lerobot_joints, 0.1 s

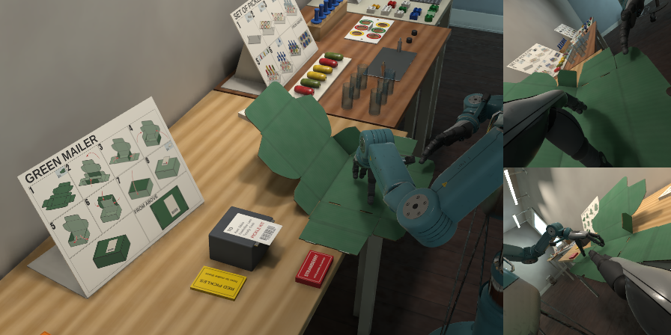R joints -22 27 -1 109 103 -72 -8, 209 -123 906, -51 84 -19, 86 50 -12, 29, tips 56 104 74, 27 143 96, 4 153 102. L joints 40 37 -60 108 50 -58 -2, 416 82 879, 0 1 -100, -51 86 1, 96, tips 15 12 123, 21 -106 124, 5 -108 126. Torso joints 373. Base. Camera 68 1526 1912, 35 -75 -55, -91 -42 0
{"right_j1.pos": -22.4, "right_j2.pos": 26.7, "right_j3.pos": -1.3, "right_j4.pos": 108.7, "right_j5.pos": 102.8, "right_j6.pos": -72.1, "right_j7.pos": -8.3, "right_grip.pos": 30, "right_thumb_x.pos": 55.8, "right_thumb_y.pos": 103.9, "right_thumb_z.pos": 74.4, "right_index_x.pos": 26.9, "right_index_y.pos": 143.3, "right_index_z.pos": 96.4, "right_middle_x.pos": 4.1, "right_middle_y.pos": 153.0, "right_middle_z.pos": 101.7, "left_j1.pos": 40.0, "left_j2.pos": 36.9, "left_j3.pos": -59.6, "left_j4.pos": 108.1, "left_j5.pos": 49.6, "left_j6.pos": -58.2, "left_j7.pos": -1.9, "left_grip.pos": 100, "left_thumb_x.pos": 15.0, "left_thumb_y.pos": 12.2, "left_thumb_z.pos": 123.0, "left_index_x.pos": 21.0, "left_index_y.pos": -105.6, "left_index_z.pos": 124.3, "left_middle_x.pos": 5.0, "left_middle_y.pos": -108.3, "left_middle_z.pos": 125.9, "t1.pos": 372.6, "forward.pos": 0.0, "left.pos": 0.0, "turn_left.pos": 0.0}

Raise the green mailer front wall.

{"right_j1.pos": -29.1, "right_j2.pos": 20.8, "right_j3.pos": -4.1, "right_j4.pos": 109.1, "right_j5.pos": 100.3, "right_j6.pos": -68.1, "right_j7.pos": -15.2, "right_grip.pos": 30, "right_thumb_x.pos": 56.1, "right_thumb_y.pos": 104.0, "right_thumb_z.pos": 74.5, "right_index_x.pos": 27.0, "right_index_y.pos": 143.3, "right_index_z.pos": 96.3, "right_middle_x.pos": 4.1, "right_middle_y.pos": 153.0, "right_middle_z.pos": 101.6, "left_j1.pos": 44.6, "left_j2.pos": 35.6, "left_j3.pos": -61.2, "left_j4.pos": 101.2, "left_j5.pos": 61.2, "left_j6.pos": -57.2, "left_j7.pos": -16.8, "left_grip.pos": 100, "left_thumb_x.pos": 15.1, "left_thumb_y.pos": 11.8, "left_thumb_z.pos": 123.3, "left_index_x.pos": 20.9, "left_index_y.pos": -105.2, "left_index_z.pos": 123.9, "left_middle_x.pos": 4.4, "left_middle_y.pos": -106.7, "left_middle_z.pos": 125.6, "t1.pos": 372.6, "forward.pos": 0.0, "left.pos": 0.0, "turn_left.pos": 0.0}
